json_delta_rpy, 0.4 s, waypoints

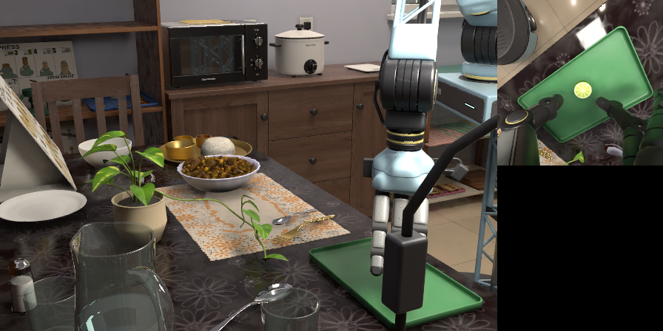R 478 593 64, 0 1 -100, 31 95 1, 58, tips 0 -42 176, 30 124 157, 0 39 178, -30 123 159. Base. Camera 782 1501 500, -5 -95 -30, -100 6 -1

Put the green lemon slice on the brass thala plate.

{"arm": {"position": {"x": -2.8, "y": 6.9, "z": -14.5}, "rotation": {"roll": 0.5, "pitch": -0.2, "yaw": 0.0}, "thumb": {"thumb_x": 0.0, "thumb_y": 0.1, "thumb_z": 0.1}, "index": {"index_x": 0.0, "index_y": -0.3, "index_z": 0.2}, "middle": {"middle_x": 0.0, "middle_y": 0.2, "middle_z": 0.0}, "ring": {"ring_x": 0.0, "ring_y": 2.7, "ring_z": -2.7}}, "base": {"forward": 0.1, "left": 0.0, "turn_left": 0.0}}
